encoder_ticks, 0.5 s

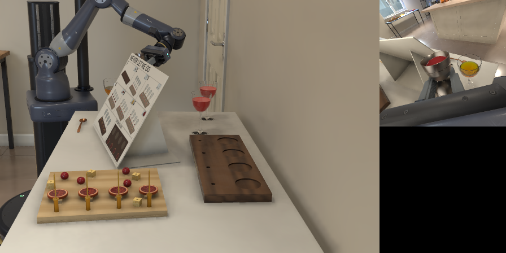R joints -59 47 66 -54 106 -54, 433 284 1018, 41 -81 -41, -89 -45 -1, 29. Torso joints 442. Base. Camera 2107 -201 1348, -88 37 -31, 38 93 3
1379,2577,2800,1437,3259,1429,29,442,0,0,2048

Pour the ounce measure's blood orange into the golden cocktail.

1350,2558,2880,1415,3285,1479,19,442,0,0,2048
